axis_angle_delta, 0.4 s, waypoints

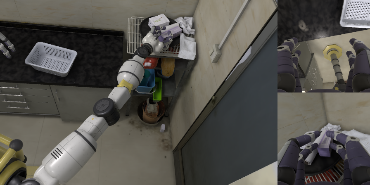R 1316 -533 349, 97 -20 -14, -22 -95 -22, 20, tips 29 -25 231, 29 21 231, -29 39 235, -29 -37 235. L 650 429 300, 0 0 -100, 21 -98 0, 202, tips 29 117 235, 29 -117 235, -29 -117 235, -29 117 235. Camera -25 -740 1553, 54 12 -83, 39 -91 12

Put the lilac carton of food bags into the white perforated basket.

right position: -1.9 -0.5 0.9; rotation: 0.19 0.35 0.92 6.2; gripper: 2.0; thumb: 0.0 -0.1 0.0; index: 0.0 0.0 0.0; middle: 0.0 -1.9 -0.5; ring: 0.0 1.6 -0.4
left position: 0.0 0.0 0.0; rotation: 0.58 0.78 0.21 0.1
